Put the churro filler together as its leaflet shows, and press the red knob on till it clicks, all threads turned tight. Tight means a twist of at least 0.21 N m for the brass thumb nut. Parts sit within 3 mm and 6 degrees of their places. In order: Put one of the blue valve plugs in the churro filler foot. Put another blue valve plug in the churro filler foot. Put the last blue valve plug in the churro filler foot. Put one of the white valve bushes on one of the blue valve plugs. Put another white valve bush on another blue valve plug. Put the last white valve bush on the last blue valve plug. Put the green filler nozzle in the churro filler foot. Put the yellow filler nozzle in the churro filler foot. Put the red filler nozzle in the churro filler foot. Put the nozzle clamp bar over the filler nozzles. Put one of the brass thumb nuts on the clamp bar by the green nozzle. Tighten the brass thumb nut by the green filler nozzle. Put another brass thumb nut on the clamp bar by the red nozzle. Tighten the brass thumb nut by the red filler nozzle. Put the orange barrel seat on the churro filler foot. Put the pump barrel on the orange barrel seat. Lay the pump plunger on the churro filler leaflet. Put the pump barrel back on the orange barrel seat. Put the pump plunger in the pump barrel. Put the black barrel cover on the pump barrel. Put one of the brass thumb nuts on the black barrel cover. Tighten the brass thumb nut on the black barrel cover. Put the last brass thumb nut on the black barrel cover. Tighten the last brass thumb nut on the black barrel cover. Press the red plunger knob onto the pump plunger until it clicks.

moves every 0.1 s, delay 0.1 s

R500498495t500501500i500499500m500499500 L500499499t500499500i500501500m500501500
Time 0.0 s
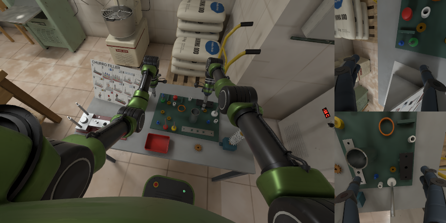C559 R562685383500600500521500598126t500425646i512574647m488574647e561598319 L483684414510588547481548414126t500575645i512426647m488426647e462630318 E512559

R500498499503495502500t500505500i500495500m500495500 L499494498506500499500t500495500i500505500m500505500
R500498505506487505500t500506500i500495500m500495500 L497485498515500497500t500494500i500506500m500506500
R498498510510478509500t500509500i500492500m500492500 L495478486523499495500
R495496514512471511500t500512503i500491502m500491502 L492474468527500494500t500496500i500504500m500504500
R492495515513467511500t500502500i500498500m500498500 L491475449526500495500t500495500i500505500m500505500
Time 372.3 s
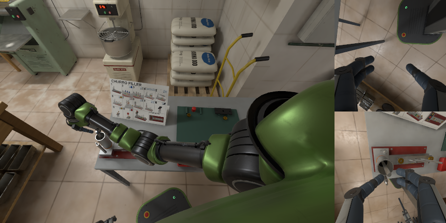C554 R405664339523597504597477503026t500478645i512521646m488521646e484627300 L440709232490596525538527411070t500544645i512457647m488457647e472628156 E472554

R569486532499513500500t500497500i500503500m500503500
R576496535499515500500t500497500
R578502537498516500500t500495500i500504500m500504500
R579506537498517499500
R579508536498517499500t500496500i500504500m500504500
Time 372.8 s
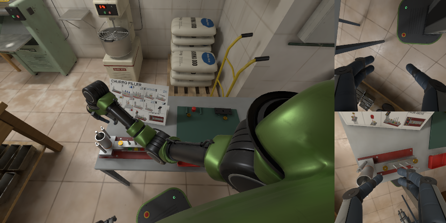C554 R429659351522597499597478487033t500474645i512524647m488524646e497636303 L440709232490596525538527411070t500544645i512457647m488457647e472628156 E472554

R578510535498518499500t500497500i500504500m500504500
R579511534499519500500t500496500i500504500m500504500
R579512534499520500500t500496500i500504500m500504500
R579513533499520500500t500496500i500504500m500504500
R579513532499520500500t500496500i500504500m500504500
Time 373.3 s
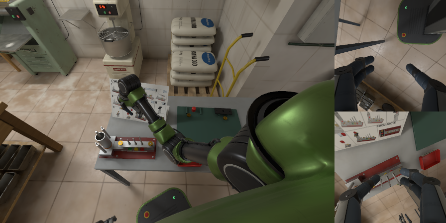C554 R456662363521597492592477467043t500469645i512529647m488529646e513644305 L440709232490596525538527411070t500544645i512457647m488457647e472628156 E472554

R580514531499520500500t500496500i500504500m500504500
R580515530500521501500t500496500i500504500m500504500
R580517528500521501500t500496500i500504500m500504500
R580517527501522501500t500496500i500505500m500505500
R580518526501522501500t500496500
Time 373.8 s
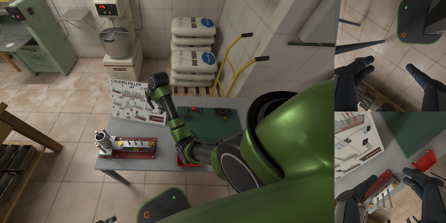C554 R490669377516597484578478441056t500463645i512536647m488536646e527648305 L440709232489596525538527411070t500544645i512457647m488457647e472628156 E472554

R580519526501522501500t500496500i500504500m500504500
R580520525501522501500
R580521524502521501500
R580522523503521501500
R581523521503521501500
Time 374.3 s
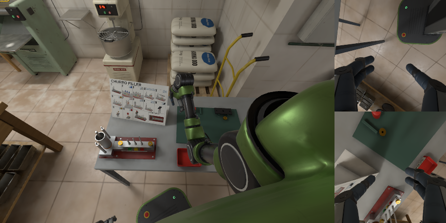C554 R521676387509598481557480421065t500458645i512540647m488540646e538649304 L440709232489596525538527411070t500544645i512457647m488457647e472628156 E472554

R581523520503521500500
R580523519503520500500
R580524519504520500500
R580525518504519500500
R580526517504519500500
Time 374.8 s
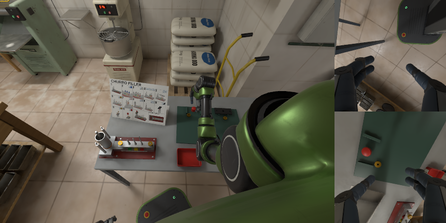C554 R552686395502599483533483407066t500458645i512541647m488541646e548649305 L440709232489596525538527411070t500544645i512457647m488457647e471628156 E472554

R579527516504518500500
R579527515504517499500
R578527515504516499500
R577526514504515499500
R572525513505513498500
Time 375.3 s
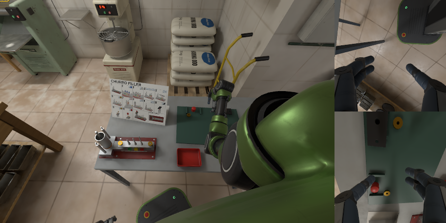C554 R583696402498599488510488401066t500458645i512541647m488541646e558645310 L440709232489596525538527411070t500544645i512457647m488457647e471628156 E472554

R565522512505511498500
R556519510506509498500
R546515509506507498500
R533513505505505498500
R521511503503503498500
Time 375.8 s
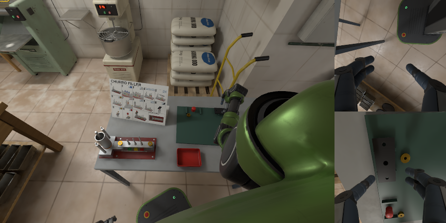C554 R608706407498600494495494400066t500458645i512541647m488541646e568639316 L440708232489596525538527411070t500544645i512457647m488457647e471628156 E472554

R511508501502502498500
hold
hold
hold
hold
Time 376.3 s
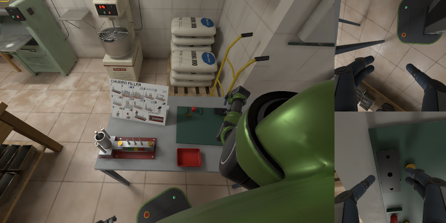C554 R614709408500600497491497400066t500458645i512541647m488541646e571638318 L440709232489596525538527411070t500544645i512457647m488457647e471628156 E472554

hold
hold
R499499500
R498499500
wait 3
R498507499t500501500
R498515500500499500500
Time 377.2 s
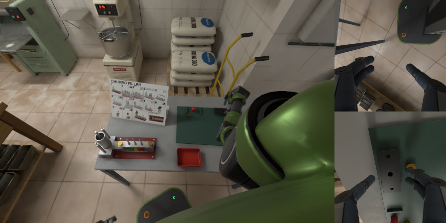C554 R614709408500600497491497400066t500458645i512541647m488541646e571638318 L440709232489596525538527411070t500544645i512457647m488457647e471628156 E472554

R498521500
R499521500
R499517500
R499511499
R499506499
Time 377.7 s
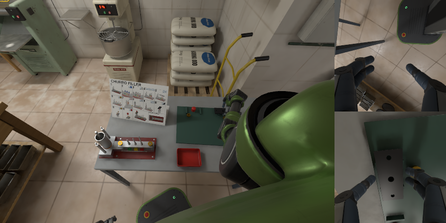C554 R613717408500600497492497400065t500458645i512541647m488541646e572636320 L440709232489596525538527411070t500544645i512457647m488457647e471628156 E472554

hold
hold
Rt500504500i500496500m500496500
Rt500505500i500495500m500495500
Rt500505500i500495500m500495500
Rt500505500i500495500m500495500
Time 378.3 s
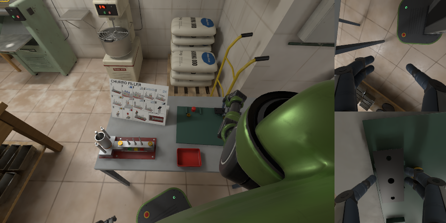C554 R613718408500600497492497400060t500461645i512538647m488538646e572636320 L440709232489596525538527411070t500544645i512457647m488457647e471628156 E472554

Rt500505500i500495500m500495500
Rt500500501i500495500m500495500
Rt500507499i500495499m500495499
Rt500517496i500489498m500489498
Rt500524493i500484497m500485497
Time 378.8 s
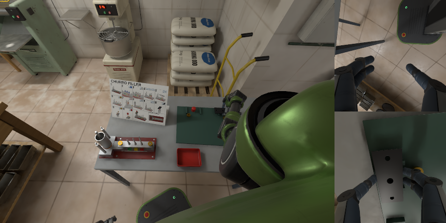C554 R613718408500600497492497400052t500464646i512534647m488534646e572636320 L440709232489596525538527411070t500544645i512457647m488457647e471628156 E472554

Rm500484497
Rt500523494i500482496m500482496
Rt500522494
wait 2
R500493499
R498488499
R489483497500498500500
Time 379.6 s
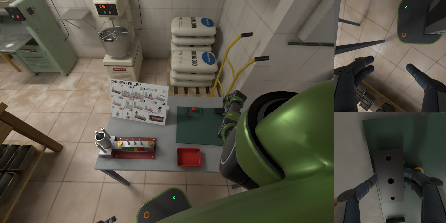C554 R613718408500600497492497400050t500467645i512534647m488534646e572636320 L440709232489596525538527411070t500544645i512457647m488457647e471628156 E472554

R476481494499496501500
R458478490499492501500
R443476487499490501500
R431475484499487500500
R424475482499484500500
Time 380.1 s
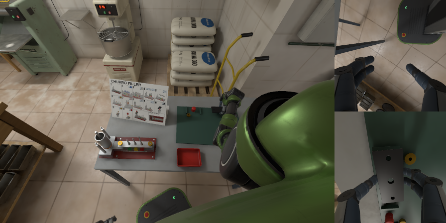C554 R603711406499600496499496400050t500467645i512534647m488534646e565642314 L440709231489596525538527411070t500544645i512457647m488457647e471628156 E472554

R420475481499482500500
R419476480499481500500
R419476479500480501500
R419476479500480501500
R419476478500479501500
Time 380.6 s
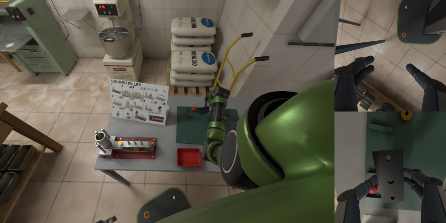C554 R573701400501600495522495403050t500467645i512534647m488534646e553650302 L440709232489596525538527411070t500544645i512457647m488457647e471628156 E472554

R419476478500478501500
R419477476500477500500
R419477475500477500500
R420478474499477500500
R420478474499477501500
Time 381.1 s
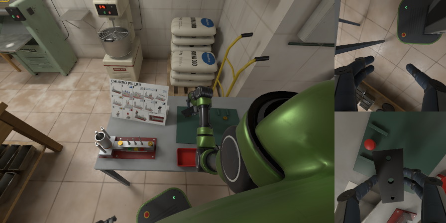C554 R541692392503600496549496413050t500467645i512534647m488534646e545653294 L440709232489596525538527411070t500544645i512457647m488457647e471628156 E472554

R421478472499477501500
R421478471500477501500
R421478470500478501500
R422478469500478501500
R422479468500478501500
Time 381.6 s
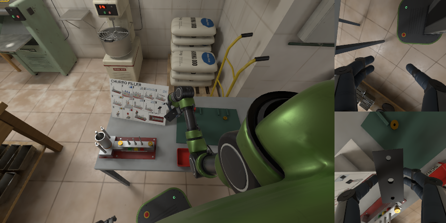C554 R510684382504600497573495432050t500467645i512534647m488534646e539654291 L440709232489596525538527411070t500544645i512457647m488457647e471628156 E472554

R423479468500479501500
R423479466500479501500
R424479465500480500500
R424479464500481500500
R424480463500481500500
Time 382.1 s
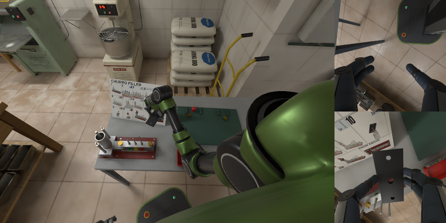C554 R480676370504600499590495456050t500467645i512534647m488534646e531652292 L440709232489596525538527411070t500544645i512457647m488457647e472628156 E472554

R425480462499482501500
R425480461499483501500
R427480461499484501500
R428481461500485501500
R433482463500487501500
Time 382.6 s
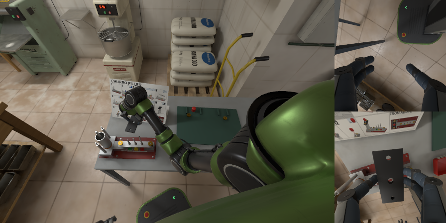C554 R450669356505600499598495479050t500467645i512534647m488534646e518649296 L440709232489596525538527411070t500544645i512457647m488457647e472628156 E472554

R439484466500489501500
R449486471500491500500
R458489476500493500500
R470494482500495500500
R481499488
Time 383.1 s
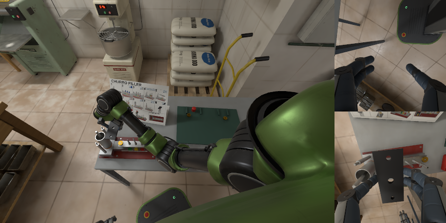C554 R427663343505600500600495493050t500467645i512534647m488534646e505643297 L440709232489596525538527411070t500544645i512457647m488457647e472628156 E472554

R490502493
R496501497500499501500
hold
hold
hold
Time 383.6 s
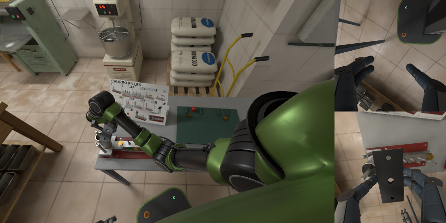C554 R421663341505600500600495496050t500467645i512534647m488534646e502642296 L440709232489596525538527411070t500544645i512457647m488457647e472628156 E472554

hold
hold
R503499499
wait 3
R502499500
hold
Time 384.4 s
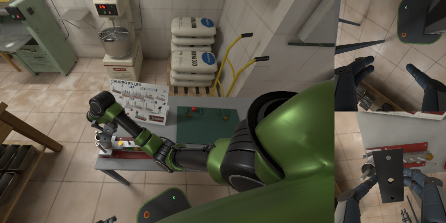C554 R422663341505600500600495496050t500467645i512534647m488534646e502642296 L440709232489596525538527411070t500544645i512457647m488457647e472628156 E472554

hold
R491499499
R481499500
R470499500
R466500500
R467500500
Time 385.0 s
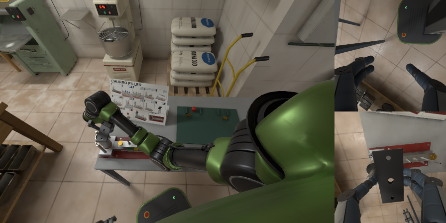C554 R416663341505600500600495496050t500467645i512534647m488534646e499640297 L440709232489596525538527411070t500544645i512457647m488457647e472628156 E472554

R473502499
R479502500
R483503499
R488503499
R492504499t500521495i500481495
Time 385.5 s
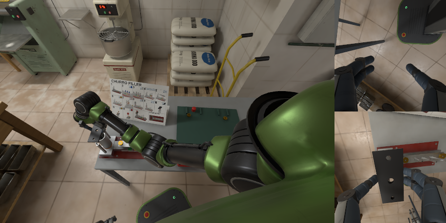C554 R406664341505600500600495496050t500467645i512534647m488534646e492635299 L440709232489596525538527411070t500544645i512457647m488457647e472628156 E472554

R496505500
R499504500
R501504500
R501504500
R502505499
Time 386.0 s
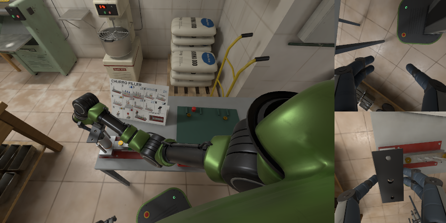C554 R404666341505600500600495496050t500466645i512533646m488534646e491634299 L440709232490596525538527411070t500544645i512457647m488457647e472628156 E472554

R501505499
R502504499
hold
hold
hold
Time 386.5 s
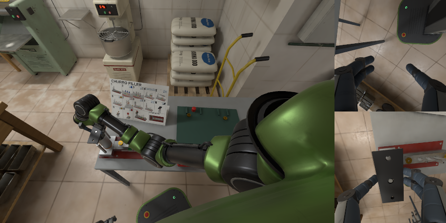C554 R404668341505600500600495496050t500466645i512533646m488534646e491634299 L440709232489596525538527411070t500544645i512457647m488457647e472628156 E472554

hold
R501504500499500500500
R501509500
R501513500499500501500
R501514500
R501512500
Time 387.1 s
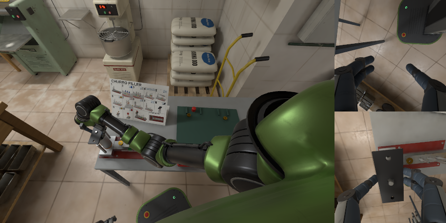C554 R404671341505600499600495496050t500466645i512533646m488534646e492634299 L440709232489596525538527411070t500544645i512457647m488457647e472628156 E472554

R501509499
R501507499
R502506499
R501505499
R501505500
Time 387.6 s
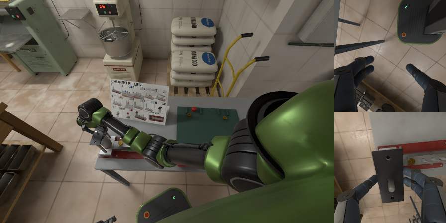C554 R404675341504600499600496497050t500466645i512533646m488534646e493635299 L440709232489596525538527411070t500544645i512457647m488457647e472628156 E472554

R501506500
R502508499
R502509499
R502510499
R501508499
